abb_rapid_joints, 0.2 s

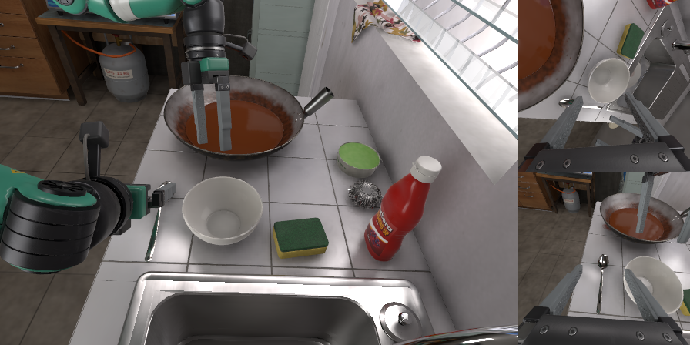R joints 25 5 87 -132 109 -104, 272 -139 131, 2 77 -64, 100 -3 0, 80. L joints -20 23 81 -155 89 55, 383 -48 162, 8 -48 -87, 51 -73 45, 80. Torso joints 559. Base. Camera 416 -484 513, 9 71 -70, 100 -5 7
T_ROB_R: MoveAbsJ [25.2,4.7,86.7,-132.2,108.7,-104.5], vmax, fine, tool0;
T_ROB_R: g_MoveTo 80.0;
T_ROB_L: MoveAbsJ [-19.9,23.4,80.6,-154.8,89.1,54.7], vmax, fine, tool0;
T_ROB_L: g_MoveTo 80.0;
Set_torso [558.9];
Set_base [0.0,0.0,0.0];

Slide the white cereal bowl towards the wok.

T_ROB_L: MoveAbsJ [-20.0,24.6,79.8,-157.9,96.0,55.7], vmax, fine, tool0;
Set_base [0.0,-0.1,0.0];
